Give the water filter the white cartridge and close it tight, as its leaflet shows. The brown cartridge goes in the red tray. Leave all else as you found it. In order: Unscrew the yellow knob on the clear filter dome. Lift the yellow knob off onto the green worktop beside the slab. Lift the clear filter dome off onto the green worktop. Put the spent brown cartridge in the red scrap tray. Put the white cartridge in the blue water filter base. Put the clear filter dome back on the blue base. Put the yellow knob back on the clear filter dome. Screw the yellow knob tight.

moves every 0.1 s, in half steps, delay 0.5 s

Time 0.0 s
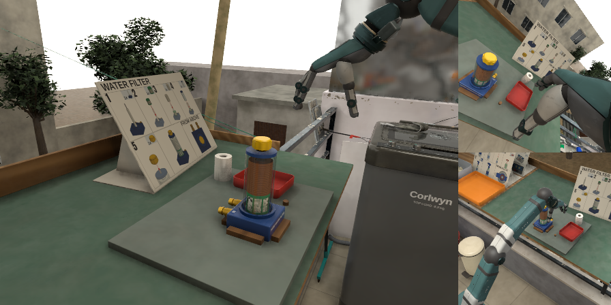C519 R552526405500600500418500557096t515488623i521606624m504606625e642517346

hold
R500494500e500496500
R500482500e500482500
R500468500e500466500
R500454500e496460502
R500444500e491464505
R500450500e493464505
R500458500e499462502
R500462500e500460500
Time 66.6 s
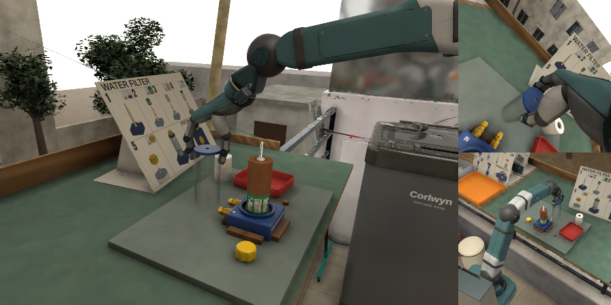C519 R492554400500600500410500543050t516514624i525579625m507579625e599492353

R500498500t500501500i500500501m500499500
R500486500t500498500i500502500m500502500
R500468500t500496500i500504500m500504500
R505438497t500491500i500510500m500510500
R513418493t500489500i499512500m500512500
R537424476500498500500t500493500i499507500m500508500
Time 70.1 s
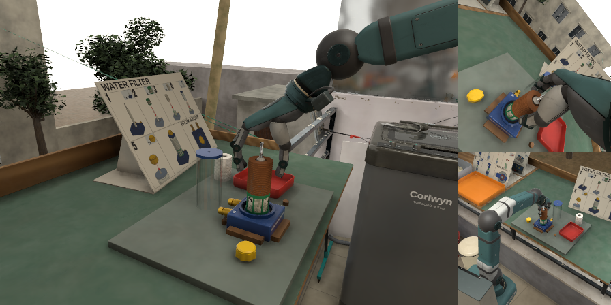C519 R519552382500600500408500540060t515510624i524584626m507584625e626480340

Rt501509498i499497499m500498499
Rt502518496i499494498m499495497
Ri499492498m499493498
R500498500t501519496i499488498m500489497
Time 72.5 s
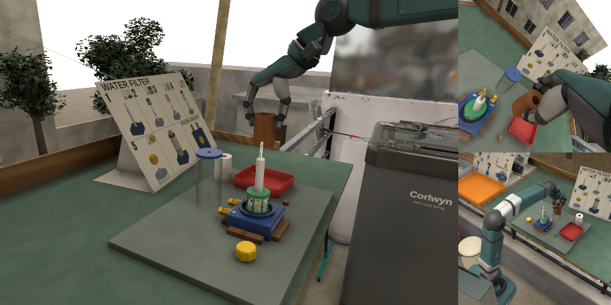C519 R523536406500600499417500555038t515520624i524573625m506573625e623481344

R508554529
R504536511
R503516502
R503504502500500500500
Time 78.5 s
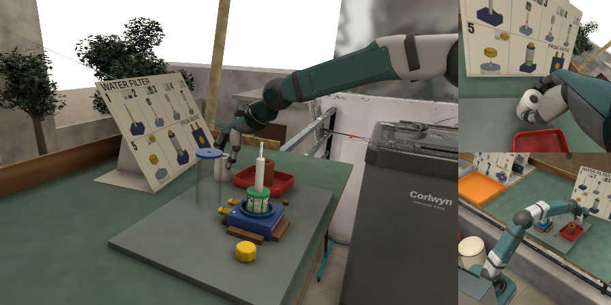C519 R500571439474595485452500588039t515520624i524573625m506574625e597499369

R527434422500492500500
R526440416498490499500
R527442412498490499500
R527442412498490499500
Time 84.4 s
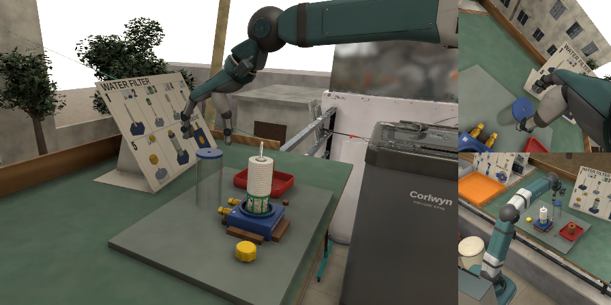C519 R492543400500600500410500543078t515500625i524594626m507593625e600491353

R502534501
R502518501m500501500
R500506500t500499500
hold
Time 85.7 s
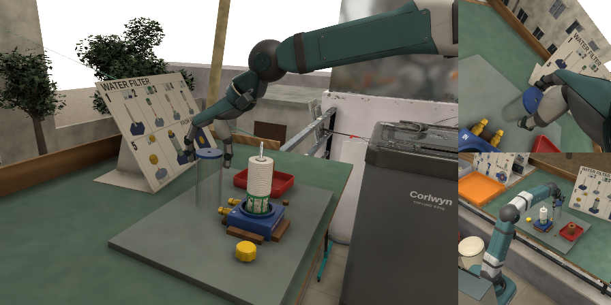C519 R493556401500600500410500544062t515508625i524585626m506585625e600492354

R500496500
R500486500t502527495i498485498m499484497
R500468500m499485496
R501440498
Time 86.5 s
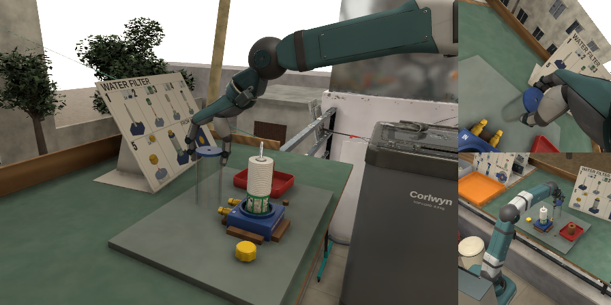C519 R493554401500600500410500544050t515514624i524579625m506578625e600491354

R525404482500498500500
R546420465
R564438452500496500500
R575450445
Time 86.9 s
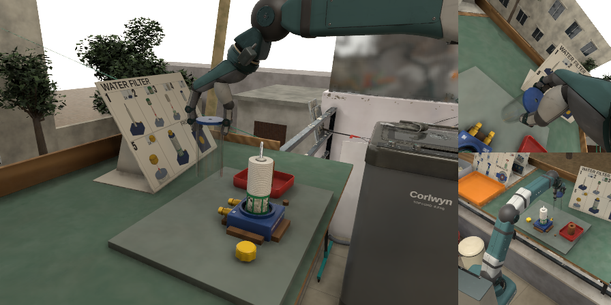C519 R493535401500600500410500544050t515513625i524578625m506578625e600491353

R576456443500496500500
R566464450498496499500
R552474460
R533496475498498499500t501528495
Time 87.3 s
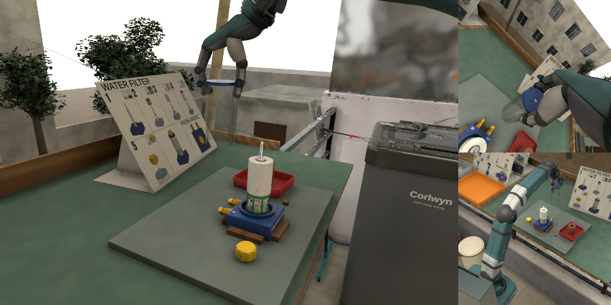C519 R500516396500600500410500543050t515513625i524578625m506578625e604489351

R514514488
R504514495
hold
hold
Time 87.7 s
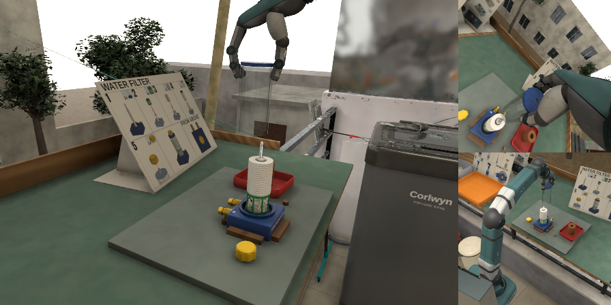C519 R516508384499600500409499540050t515513625i524578625m506578625e620482343

hold
R500508500
R499518502
R500524500
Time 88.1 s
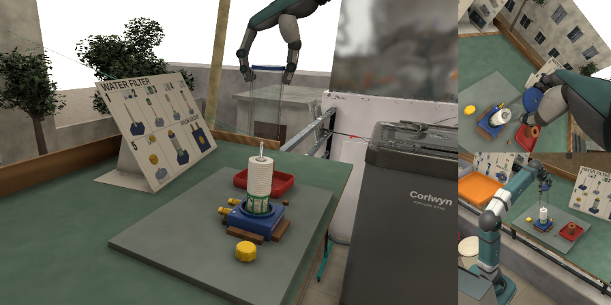C519 R519509382500600500408500540050t515513625i524578625m506578625e626480340

R500526500
R500534500
R500542500
R500548500
R500548500
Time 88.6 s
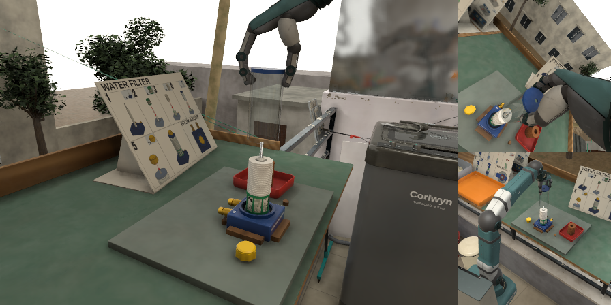C519 R519511382500600500408500540050t515513625i524578625m506578625e626480340

R502548501t500528494m501486497
R502548501
R500548500
R500548500
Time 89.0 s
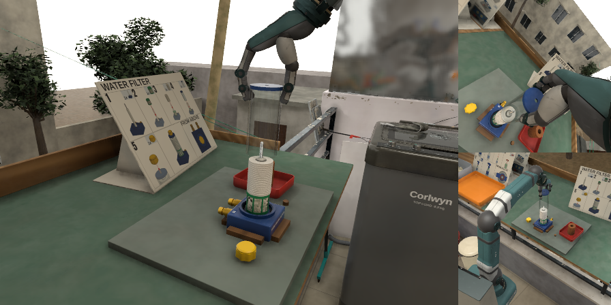C519 R519519382500600500408500540050t515513625i524578625m506578625e627480339

R500548500
R500546500t503527494m500485496
R500538500
R500528500
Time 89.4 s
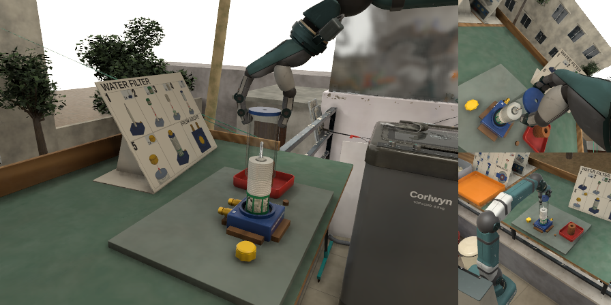C519 R519530382500600500408500540050t514513625i524578625m506578626e628480339

R502522501
R502520501
R500518500t504527495
R500514500
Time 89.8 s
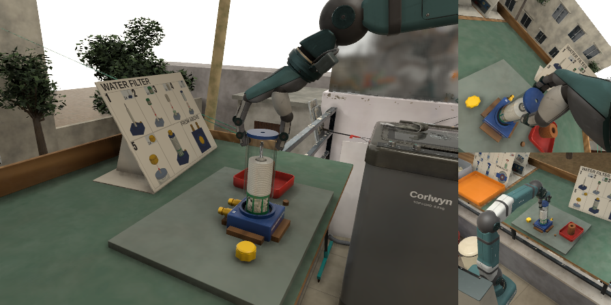C519 R519539382500600500408500540050t513513624i524578625m507579626e628480339

R500508500
hold
R500504500
hold
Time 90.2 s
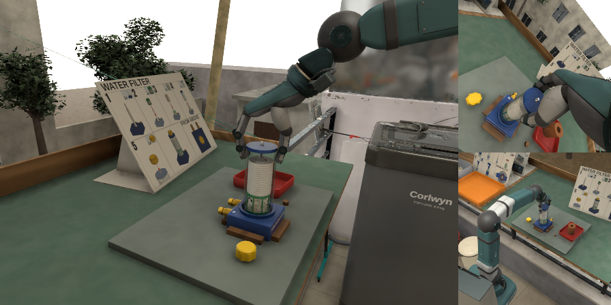C519 R519546382500600500408500540050t514513624i524578625m507578626e627480340

Rt501521497i499490499m499489498
Rt500507500i500496500m500496500
R500500500t500499500i500501500m500501500
R500490500t500497500i500503500m501503500
R500478500t500496500i500505500m500505500
R501454498t500488499i499514499m500514499
R500442497500498500500t500490500i499511500m500511500
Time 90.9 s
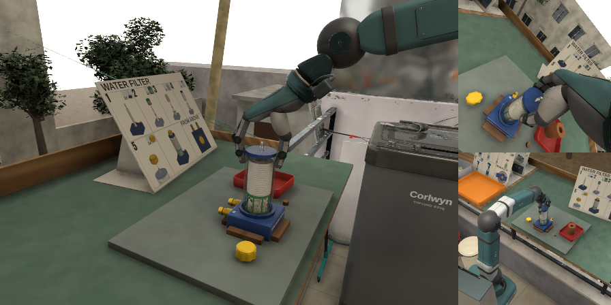C519 R519547382500600500408500540050t515513624i524578625m506578625e627480340

R499456489500496500500t500495500i499506500m500507500
R495482478500494500500
R492516465500492500500
R491546454500490500500t500501500
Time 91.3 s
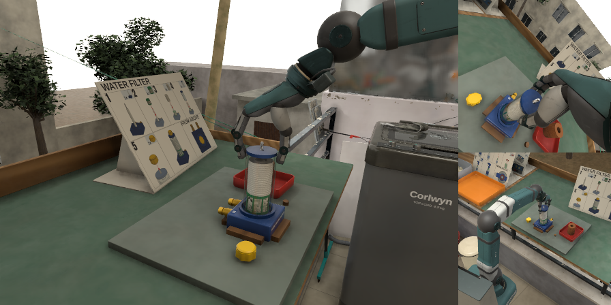C519 R519544382500600500408500540059t515509625i525583626m507582626e627480339

R488566444500488500500
R488572442500488500500
R486574440500488500500
R486576440500488500500
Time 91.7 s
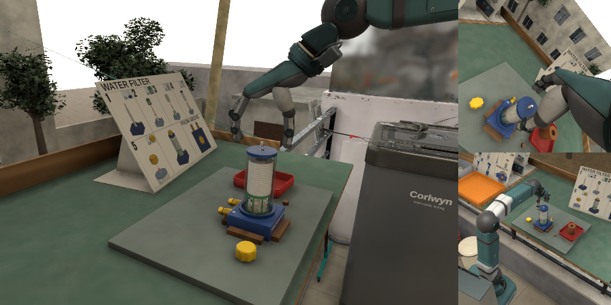C519 R518537379500600500407500537076t515501624i523592626m507592626e628480339

R488572444500488500500
R490564451500490500500
R493548467500494500500
R497532485
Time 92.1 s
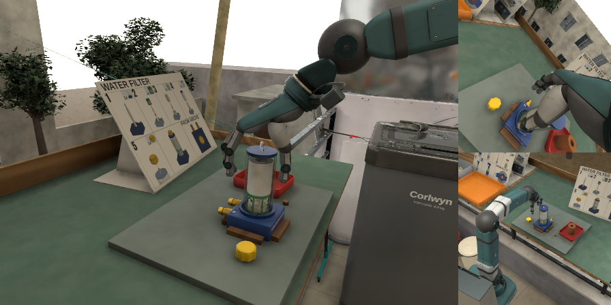C519 R515551367500600500404500528075t515502624i523591626m507592626e627480338

R499516494
R500504497500500500500
hold
hold
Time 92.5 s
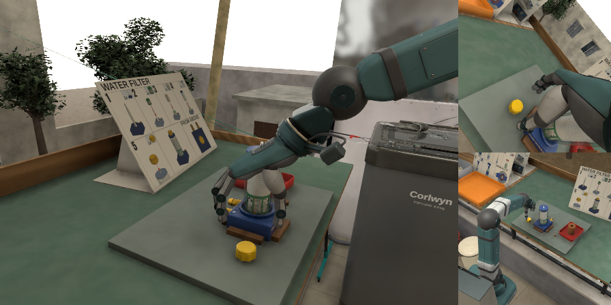C519 R513566357500600500402500520075t515502624i523591626m507592626e623481338

R500508500t500506500i500495500m500494500
R499520502t500512500i500489500m500488500
R499534502i500489500
R499542502i500498500m500498499
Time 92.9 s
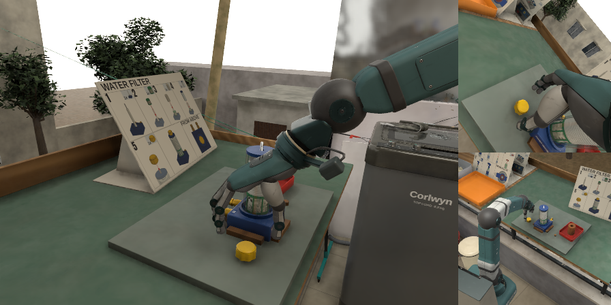C519 R513569356500600500402500520075t515502624i523591626m507592626e621481338

R499536502i500497500m500497500
R500526500t501505499i500496499m500495499
Rt501514498i500490499m499490498
R500504500t500504500i500498500m500498500
Rt500496501i500502501m500503501
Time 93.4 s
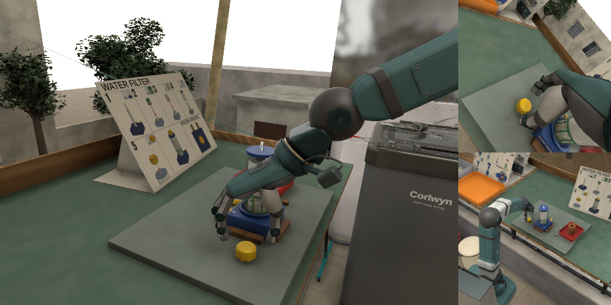C519 R513573356500600500402500520056t515511624i523582626m507582626e619481338

hold
Rt500504500i500494500m500494500
Rt500512500i500487500m500488500
Rt500512500i500487500m500488500
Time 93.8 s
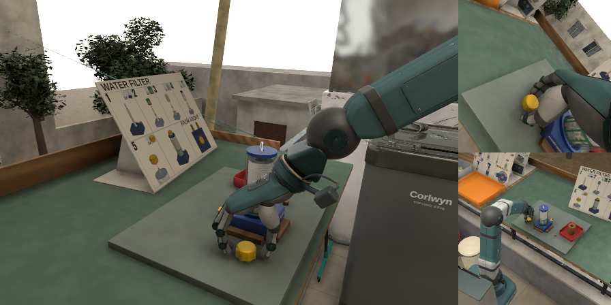C519 R513579356500600500402500520047t515516624i523578625m507578625e617482339

Rt500502500i500498500m500499500
Rt501510497i499496498m500497498
Rt502519494i499492497m499493496
R502498501t502523493i499489497m499490496
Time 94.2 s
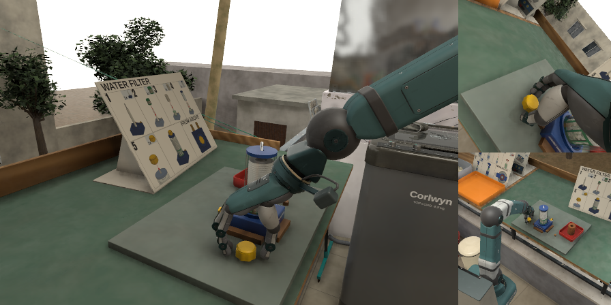C519 R512579356500600500402500520046t515516625i523577626m507577625e617482339

R502488501t501521494
R500472500t501521494i498488497m500489497
R500448500
R500426500
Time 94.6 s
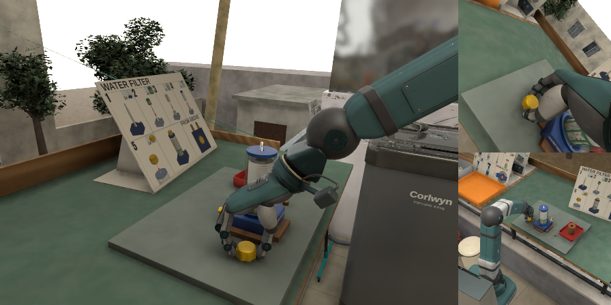C519 R512579356500600500402500520031t515524625i524569626m507570625e617482339

R500410500
R502404501
R503404512500504500500
R506408528500506500500
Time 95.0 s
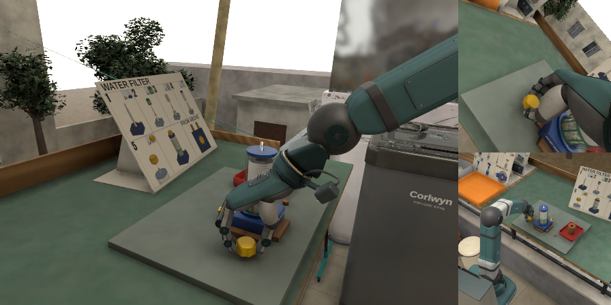C519 R513576356500600500402500520028t515526624i524568625m506569625e618482338

R509418546500510500500
R514428562500514500500
R518434573500516500500
R518438576500516500500
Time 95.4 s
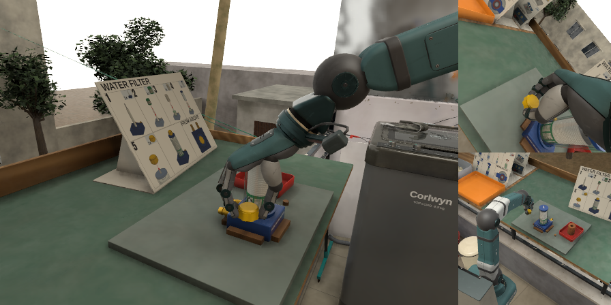C519 R513560356500600500402500520028t515526624i523568625m506569625e625480337

R516446569500516500500
R514458560500512500500
R509476540501508498500
R505492522
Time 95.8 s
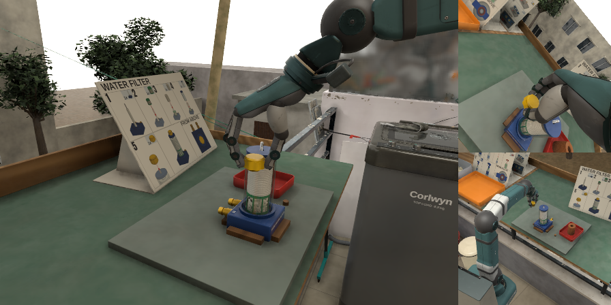C519 R514542363500600500403500526028t515526624i523568625m506569625e629480337

R504498511500502500500
hold
hold
hold
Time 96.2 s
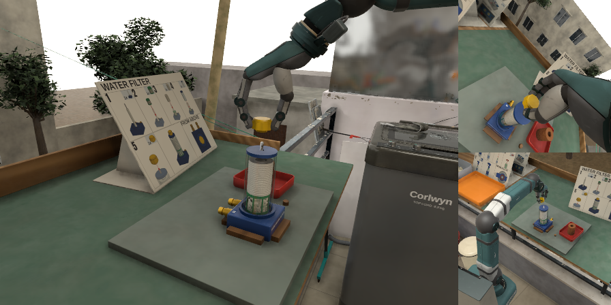C519 R518528379500600500407500538028t515526624i523568625m506569625e629480339

R500508500
R500516500
R500522500
R501524498
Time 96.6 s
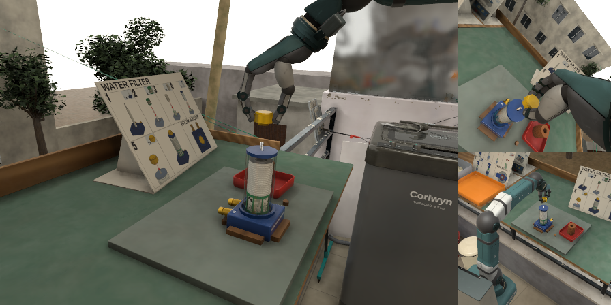C519 R519527382500600500408500540028t515526624i523568625m506569625e628480339

R501526498
R500526500
R500524500
R500520500
